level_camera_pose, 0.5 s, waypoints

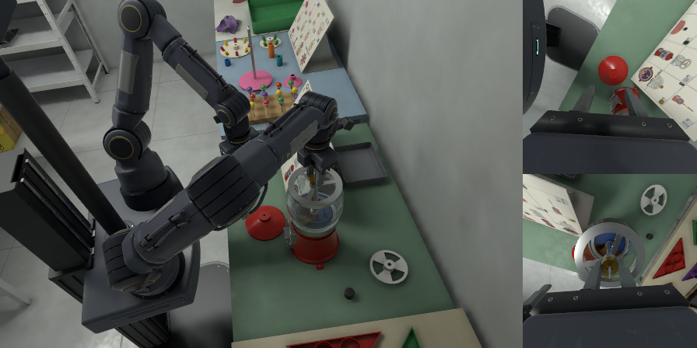R 70 711 595, 0 100 0, 52 0 -86, 30. L -126 768 697, 0 100 0, 81 0 58, 56. Base. Camera 1050, -8 75 65, 99 10 0
R518678399500600500552500414030 L468692424500600500581500558056 B500500500

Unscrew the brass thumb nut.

R517677399500600500460500408041
